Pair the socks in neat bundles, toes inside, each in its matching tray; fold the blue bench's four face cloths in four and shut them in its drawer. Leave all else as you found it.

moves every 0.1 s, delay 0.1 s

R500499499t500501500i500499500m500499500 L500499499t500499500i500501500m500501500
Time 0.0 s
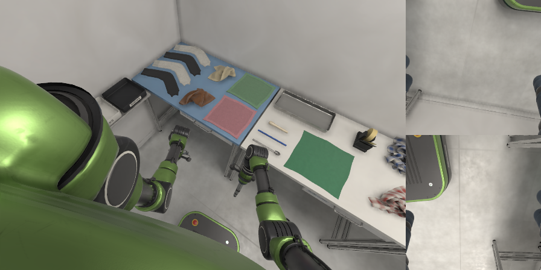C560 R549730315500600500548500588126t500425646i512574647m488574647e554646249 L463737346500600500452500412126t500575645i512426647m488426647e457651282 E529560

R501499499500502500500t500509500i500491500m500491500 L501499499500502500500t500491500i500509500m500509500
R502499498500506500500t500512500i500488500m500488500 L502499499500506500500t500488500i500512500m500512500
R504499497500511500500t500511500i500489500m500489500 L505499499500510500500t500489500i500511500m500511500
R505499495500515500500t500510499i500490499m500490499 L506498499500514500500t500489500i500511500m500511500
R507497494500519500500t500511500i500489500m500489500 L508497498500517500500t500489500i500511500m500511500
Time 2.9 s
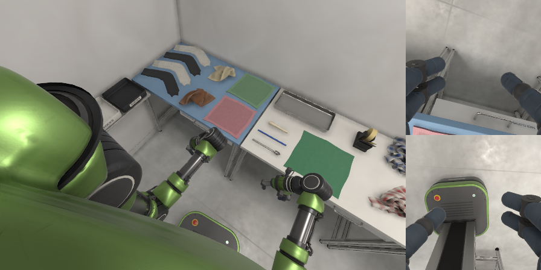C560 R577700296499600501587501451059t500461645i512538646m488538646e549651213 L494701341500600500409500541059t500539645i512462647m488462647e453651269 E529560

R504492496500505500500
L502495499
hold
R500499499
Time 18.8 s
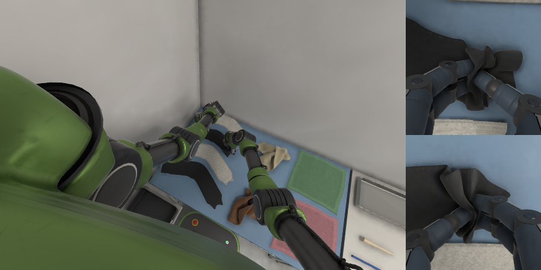C560 R536728362500600500561500421000t500491645i512507647m488508647e550635270 L497728393500600500401500514000t500509645i512493646m488493647e480633321 E529560

R497467492 L497467492
R496468488 L495468488
R492471481 L492471482
R487474475 L488474476
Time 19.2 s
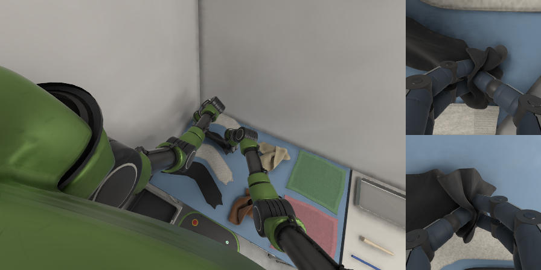C560 R535718361500600500561500421000t500491645i512507647m488508647e550640263 L496718391500600500401500514000t500508645i512493646m488493647e477638314 E529560

R483478468 L484478469
R481482464 L481482464
R481488462 L480487463
R481494463 L481493464
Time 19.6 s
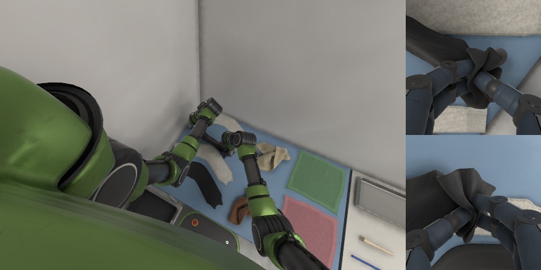C560 R529711351500600500561500421000t500491645i512507647m488508647e549645252 L491711381500600500401500514000t500508645i512493646m488493647e471645303 E529560

R482498464 L481497465
R482500465 L482499466
R482500465 L482500466
R481500465 L482500466
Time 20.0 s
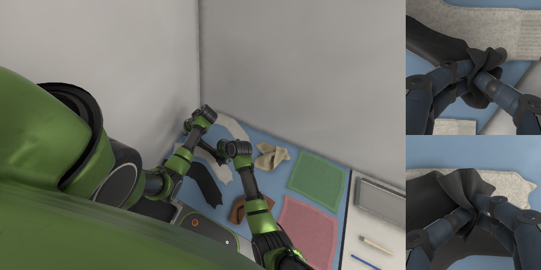C560 R523710339500600500561500421000t500491645i512507647m488508647e548648241 L485710370500600500401500514000t500508645i512493646m488493647e465649291 E529560

R481500464 L481500465
R481501464 L481500464
R480501463 L481501464
R481502463 L481502464
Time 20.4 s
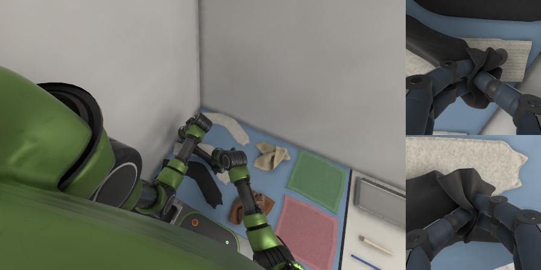C560 R517711328500600500561500421000t500491645i512507647m488508647e549650232 L478710359500600500401500514000t500508645i512493646m488493647e460651280 E529560

R482502465 L482502466
R484502469 L484502469
R486501474 L487501474
R490501480 L490501480
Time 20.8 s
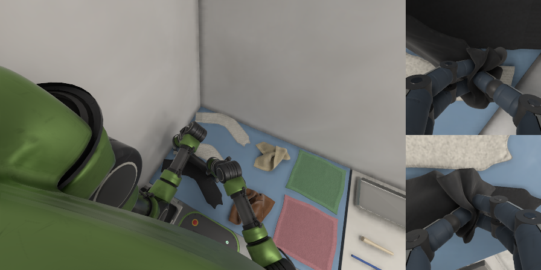C560 R511711318500600500561500421000t500491645i512507647m488508647e551651223 L473711349500600500401500514000t500508645i512493646m488493647e454651269 E529560

R494501487 L494501487
L497500494
hold
hold
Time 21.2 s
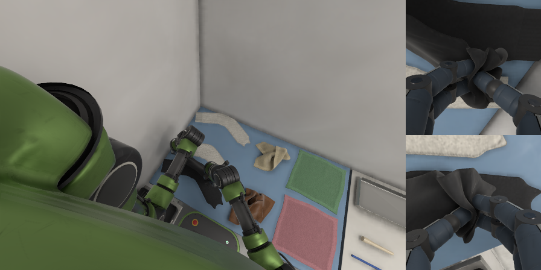C560 R509712314500600500561500421000t500491645i512507647m488508647e552652220 L471712345500600500401500514000t500508645i512493646m488493647e452651264 E529560

hold
hold
hold
R500500498
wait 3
R492500502 L491503499
R484501505 L482506500
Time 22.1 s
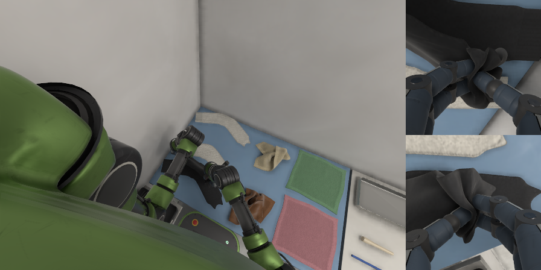C560 R509712314500600500561500421000t500491645i512507647m488508647e552652219 L471712345500600500401500514000t500508645i512493646m488493647e452651264 E529560

R480502506 L477509500
R481503504 L479511499
R486505500 L484512497
R490506497 L489513494
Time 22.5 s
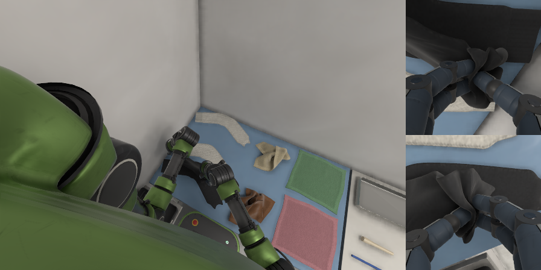C560 R504713315500600500561500421000t500491645i512507647m488508647e550651223 L465714345500600500401500514000t500508645i512493646m488493647e452651262 E529560

R496507492 L495514490
R502508487 L501516487
R507510483 L506517485
R510511480 L510517485
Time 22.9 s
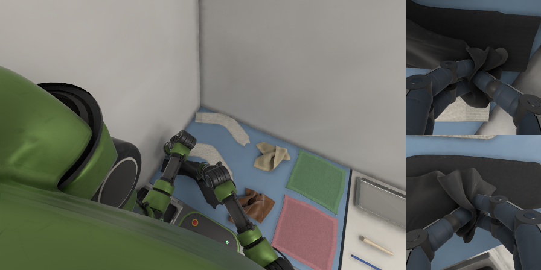C560 R502715314500600500561500421000t500491645i512507647m488508647e550651222 L462719343500600500401500514000t500508645i512493646m488493647e452651260 E529560

R511513479 L511516486
R511513480 L510515487
R509514483 L508513490
R507514486 L506511492
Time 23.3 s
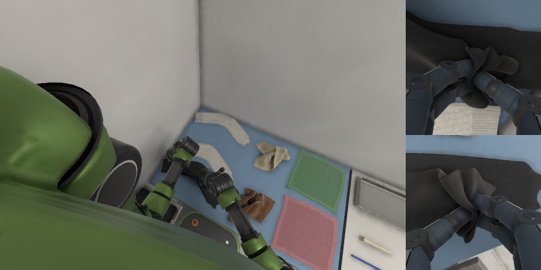C560 R505719308500600500561500421000t500491645i512507647m488508647e553652217 L465725339500600500401500514000t500508645i512493646m488493647e450650259 E529560

R504514491 L504508495
R502513495 L502505497
R500513499 L500504499
R498513501
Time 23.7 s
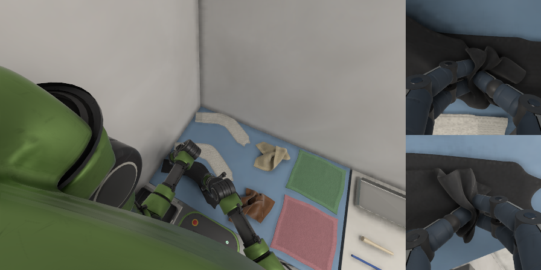C560 R506724304500600500561500421000t500491645i512507647m488508647e554651214 L467728337500600500401500514000t500508645i512493646m488493647e449650259 E529560

R496512503 L498502500
R494511504 L498501500
R495507503
L499500500
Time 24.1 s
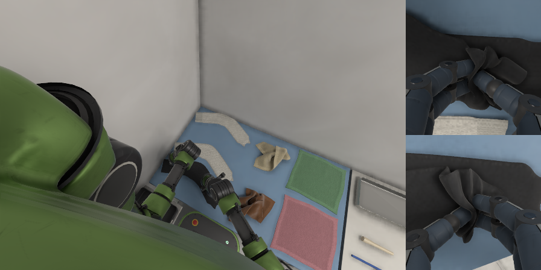C560 R505728305500600500561500421000t500491645i512507647m488508647e553651216 L467729337500600500401500514000t500508645i512493646m488493647e450650259 E529560

hold
R499500499
hold
hold
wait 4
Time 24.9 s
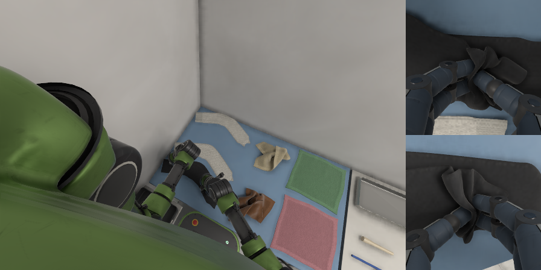C560 R504729306500600500561500421000t500491645i512507647m488508647e553652217 L466729337500600500401500514000t500508645i512493646m488493647e450650259 E529560

R500502499 L500502499
R500504499 L500504499
R500504499
hold
hold
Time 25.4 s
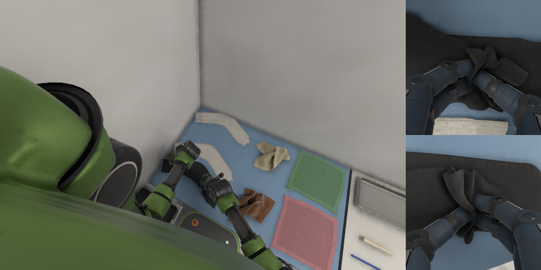C560 R504730306500600500561500421000t500491645i512507647m488508647e553652218 L466730337500600500401500514000t500508645i512493646m488493647e450651259 E529560

hold
R501502499t500531480i500475486 L498501499t500470481i500524487m500525486
R502502498t500518488i500487492m500487492 L497501500t500482490i500512493m500513493
R502502497t500492498i500511499m500511499 Lt500508499i500488499m500489499
R503502496t500474500i500525500m500525500 L496501500t500527500i500472500m500472500
R503501496t500470501i500530501m500530501 L496501499t500532501i500471501m500471501
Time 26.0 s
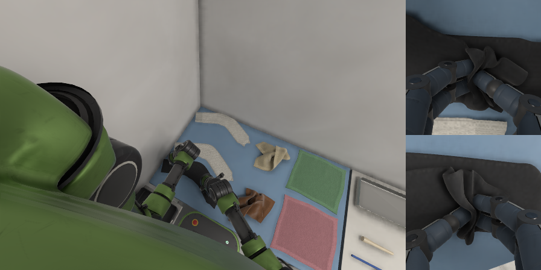C560 R505730306500600500561500421001t500490644i512508645m488509645e553652217 L466730337500600500401500514000t500509644i512491646m488492646e450650259 E529560

R503500496t500470501i500530501m500530501 L496500499t500531500i500471500m500471500
R503501495t500479499i500524499m500523499 L497501499t500521499i500479499m500478499
R503501495t500486499i500517499m500517499 L497501499t500513499i500484499m500483499
R503501495t500495500i500506500m500506500 L497501500t500504500i500495500m500495500
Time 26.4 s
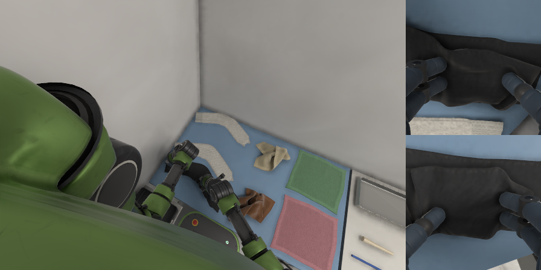C560 R506730305500600500561500421064t500458645i512539646m488539646e553651216 L465730338500600500401500514064t500542644i512461646m488461646e450650259 E529560

Rt500512500i500490500m500490500 L496500500t500488500i500511500m500510500
R502501496t500527497i500478498m500477498 L496500500t500474497i500523498m500522498
R502501496t500537491i500471495m500470495 L496500499t500465491i500530495m500530495
R502501496t500530491i500475495m500475495 L496500499t500472492i500524495m500525495
